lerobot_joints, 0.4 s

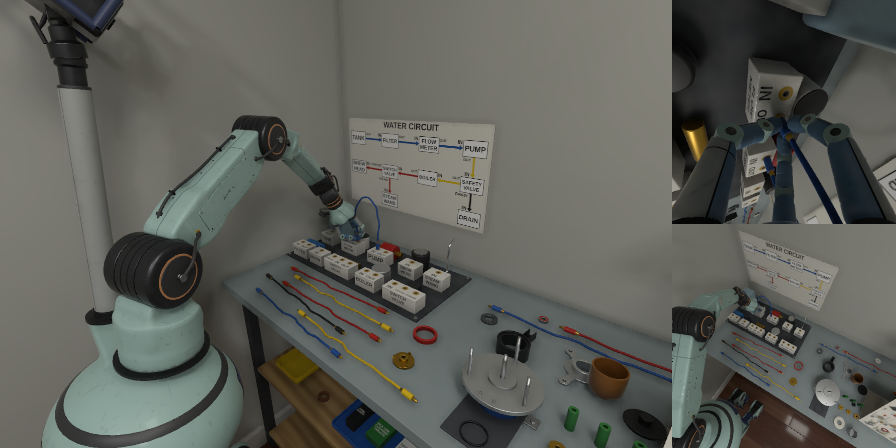R joints -22 49 72 -40 36 69, 668 194 72, 46 -17 -87, 84 -26 49, 9, tips 0 -11 145, 11 7 146, -11 7 146. Torso joints 274. Base. Camera -147 -632 590, 61 70 -38, 74 -67 -5
{"j1.pos": -22.3, "j2.pos": 48.7, "j3.pos": 72.4, "j4.pos": -39.9, "j5.pos": 35.6, "j6.pos": 68.7, "grip.pos": 6, "thumb_x.pos": 0.0, "thumb_y.pos": -11.2, "thumb_z.pos": 145.0, "index_x.pos": 10.9, "index_y.pos": 7.0, "index_z.pos": 145.8, "middle_x.pos": -11.2, "middle_y.pos": 7.2, "middle_z.pos": 145.7, "t1.pos": 274.3, "forward.pos": 0.0, "left.pos": 0.0, "turn_left.pos": 0.0}

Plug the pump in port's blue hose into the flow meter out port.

{"j1.pos": -22.3, "j2.pos": 48.8, "j3.pos": 72.4, "j4.pos": -39.8, "j5.pos": 35.6, "j6.pos": 68.6, "grip.pos": 10, "thumb_x.pos": 0.0, "thumb_y.pos": -13.6, "thumb_z.pos": 144.9, "index_x.pos": 13.0, "index_y.pos": 9.0, "index_z.pos": 145.8, "middle_x.pos": -13.2, "middle_y.pos": 9.2, "middle_z.pos": 145.7, "t1.pos": 274.3, "forward.pos": -0.2, "left.pos": -0.3, "turn_left.pos": 0.0}
